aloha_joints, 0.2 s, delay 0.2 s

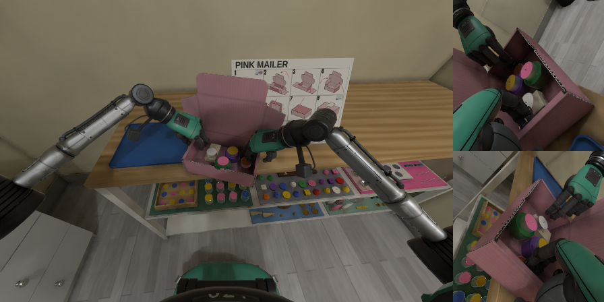R joints 34 43 -31 122 60 -75 -31, 454 -106 46, 25 -7 -97, 26 97 0, 30, tips 15 25 124, 24 69 126, 7 69 125, -10 40 66, -22 39 60. L joints 59 43 -50 95 92 -75 -72, 514 113 50, 26 -7 -96, 27 96 0, 30, tips 15 -25 124, 24 -69 125, 6 -69 126, -10 -40 66, -21 -39 60. Torso joints 241. Base. Head 0 41. Camera 139 0 441, 66 0 -75, 0 -100 0
[1.032, 0.758, -0.873, 1.658, 1.614, -1.310, -1.262, 0.31, 0.015, -0.025, 0.124, 0.024, -0.069, 0.125, 0.006, -0.069, 0.126, -0.010, -0.040, 0.066, -0.021, -0.039, 0.060, 0.587, 0.743, -0.532, 2.131, 1.055, -1.317, -0.548, 0.31, 0.015, 0.025, 0.124, 0.024, 0.069, 0.126, 0.007, 0.069, 0.125, -0.010, 0.040, 0.066, -0.022, 0.039, 0.060, 0.241, 0.000, 0.000, 0.000, 0.001, 0.719]

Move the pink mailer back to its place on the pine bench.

[1.031, 0.758, -0.873, 1.658, 1.613, -1.309, -1.263, 0.21, 0.015, -0.030, 0.124, 0.024, -0.065, 0.125, 0.006, -0.064, 0.126, -0.010, -0.040, 0.067, -0.021, -0.039, 0.060, 0.587, 0.743, -0.532, 2.131, 1.054, -1.316, -0.548, 0.20, 0.015, 0.030, 0.124, 0.024, 0.063, 0.126, 0.007, 0.063, 0.125, -0.010, 0.040, 0.066, -0.021, 0.039, 0.060, 0.241, 0.000, 0.000, 0.000, -0.002, 0.719]
